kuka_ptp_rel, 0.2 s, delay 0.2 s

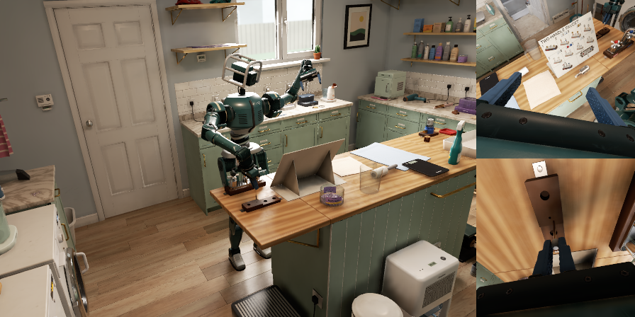R joints 89 33 -102 47 -64 77 98, 611 -271 998, -1 30 -96, -100 -3 0, 11. L joints 99 123 -38 113 138 -93 140, 205 432 1379, 73 -37 -57, -63 -69 -36, 110. Torso joints 479. Base. Camera 1987 -1058 1811, -83 42 -38, 47 88 -6

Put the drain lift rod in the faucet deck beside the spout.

R: PTP_REL {A1 1.68, A2 1.52, A3 0.42, A4 4.19, A5 -0.24, A6 3.45, A7 -5.17}
R: GRIP(0.0)
